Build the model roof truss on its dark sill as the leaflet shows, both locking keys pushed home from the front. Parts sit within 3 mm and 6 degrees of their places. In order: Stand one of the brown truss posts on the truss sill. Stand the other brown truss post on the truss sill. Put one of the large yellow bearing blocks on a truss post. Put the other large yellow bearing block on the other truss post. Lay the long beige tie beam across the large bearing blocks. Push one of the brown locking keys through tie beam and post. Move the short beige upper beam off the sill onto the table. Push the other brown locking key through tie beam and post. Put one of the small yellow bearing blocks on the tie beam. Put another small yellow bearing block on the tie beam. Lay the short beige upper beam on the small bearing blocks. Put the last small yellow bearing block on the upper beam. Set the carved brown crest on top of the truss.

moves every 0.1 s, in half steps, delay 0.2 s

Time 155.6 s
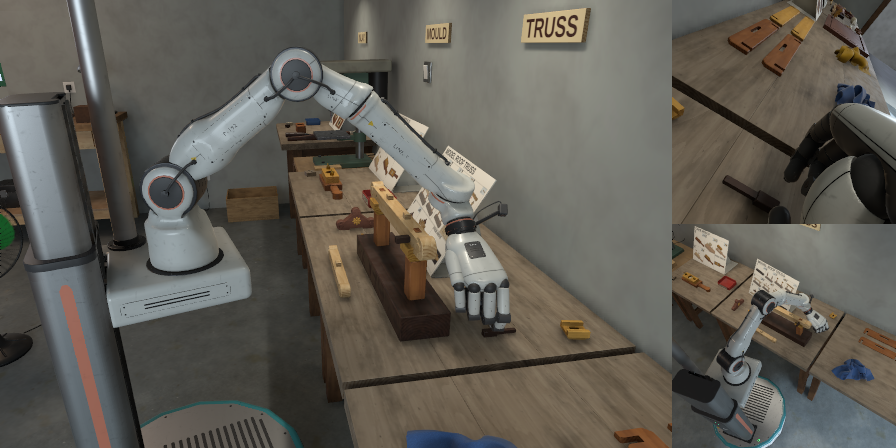C522 R577649459509600497513496401014t524542653i524592655m509562603r486557592l470556583e481522492

R499522499t500498502i500502502m500500503r500500502l500500502
Rl500500501
R500500500t500498501i499502501m500500502
Rt500498501
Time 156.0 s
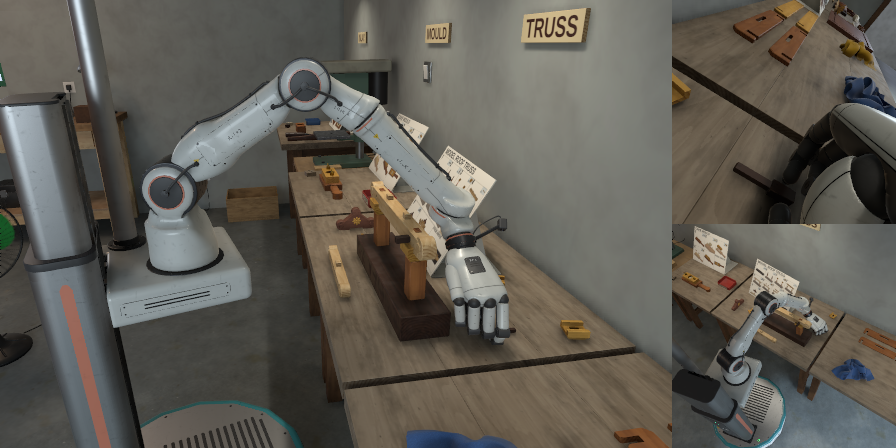C522 R577655459509600497513496401013t524542654i525592657m509562605r486557593l470556584e484525492

Rt500498501
R497500500t500502501i500497500
Rt500508501i501491500
Rt500504501i501495500
Rt500502499i500498498m500500499r500500499l501500499
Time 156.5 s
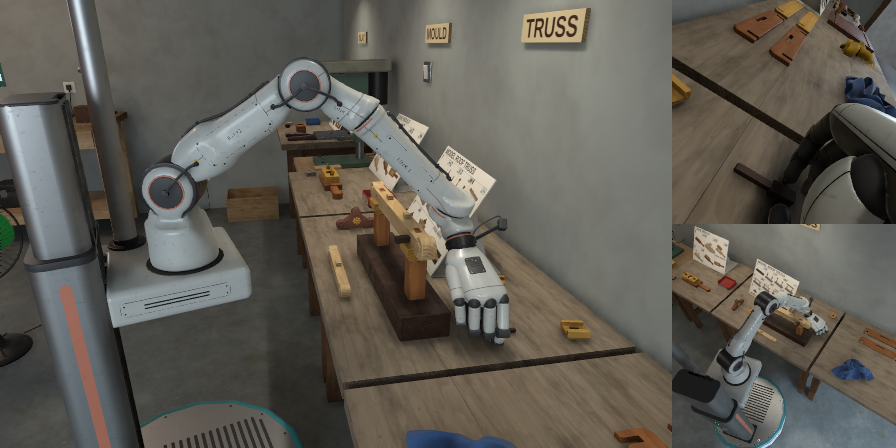C522 R578654459509600497513496401010t524544654i525589657m509561605r486557594l470555585e484525492

Rt501504498i501496497m500500495r500500496l501500496
Rt501506497i501494497
Rt501505498m500500495r500500496l501501496
Rt500504499i500496499m500500495r500500496l501501496
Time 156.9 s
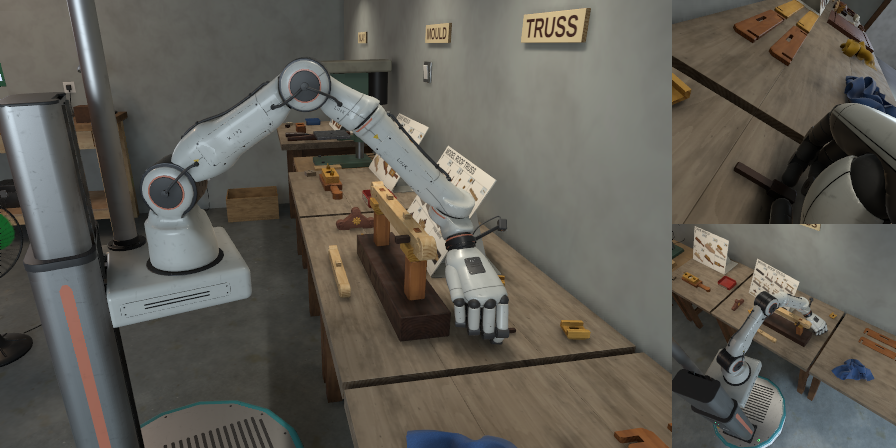C522 R578655459509600497513496401003t525549653i526584655m509562602r486557591l470555582e484526492

Rr499500496
Rt500504499i501496499m500500496r499501496l500501497
Rt501505499i501495499m500500496r500501496l500501497
Rm500500496r500501496l500501497
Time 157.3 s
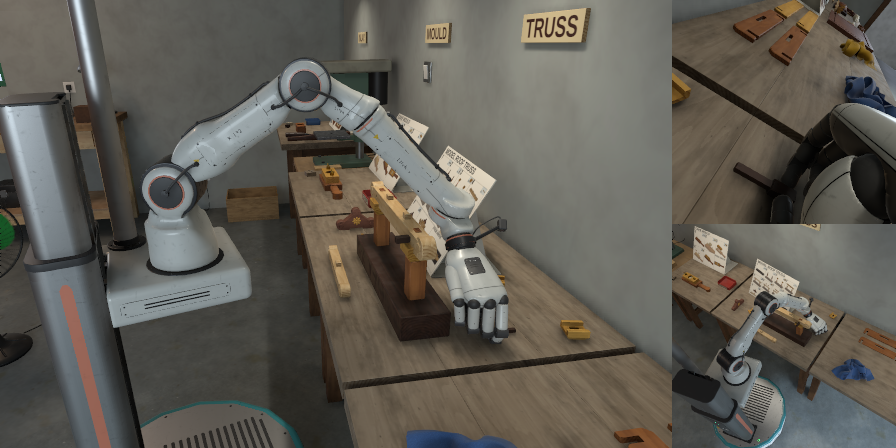C522 R577655459509600497513495401000t525551653i526582655m509562596r486557585l470557577e484526492

Rm500500496r500501496l500501497
R499496501t500506498i500494498m500501497
R499478501i501494498m500502498r499502498l500501498
R497454500m500502498l500501499
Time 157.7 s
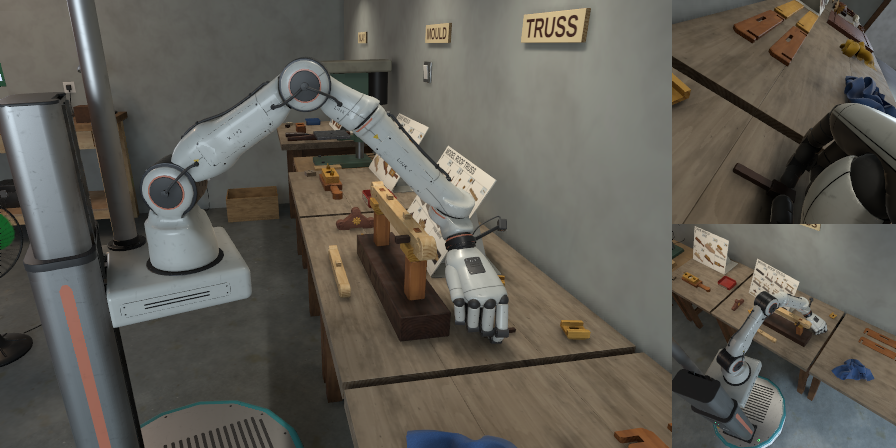C522 R578655459509600497513495401000t525551653i526582655m509562591r486558581l469558573e484525492

R497426500
R494410503t501507498r500502499
R490396507
R488392510501498501500
